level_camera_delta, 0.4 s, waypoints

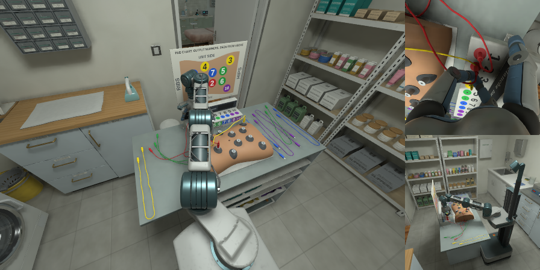R -29 580 720, 14 99 0, 14 -2 99, 0, tips 0 -3 154, 102 0 154, 0 7 156, -98 0 155. Base. Camera 1570, 0 71 71, 100 0 0

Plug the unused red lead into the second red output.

R495517501498499500500t500526480i496500502m500459463r501500500
